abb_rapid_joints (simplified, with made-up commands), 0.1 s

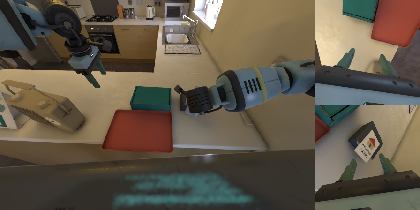R joints 111 38 -114 130 -131 94 38, 441 -209 139, 61 -32 -73, 60 -40 69, 64. L joints 136 39 -121 98 -70 74 -46, 494 220 261, 18 -1 -98, -98 13 -18, 69. Torso joints 512. Base. Head -3 49. Camera 98 -5 524, 66 -4 -75, -6 -100 0
T_ROB_R: MoveAbsJ [111.0,37.5,-114.0,129.6,-130.7,94.1,37.6], v10, fine, tool0;
T_ROB_R: g_MoveTo 64.0;
T_ROB_L: MoveAbsJ [136.1,38.6,-120.8,98.3,-70.1,74.2,-46.1], v10, fine, tool0;
T_ROB_L: g_MoveTo 68.9;
Set_torso [511.8];
Set_base [0.0,0.0,0.0];
Set_head [-3.2,48.9];

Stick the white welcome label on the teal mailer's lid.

T_ROB_R: MoveAbsJ [109.8,33.2,-124.2,137.0,-142.8,102.0,38.5], v500, fine, tool0;
T_ROB_R: g_MoveTo 62.0;
T_ROB_L: MoveAbsJ [135.8,38.3,-121.0,98.1,-70.1,74.1,-46.1], v20, fine, tool0;
Set_torso [512.6];
Set_base [0.2,-0.1,0.0];
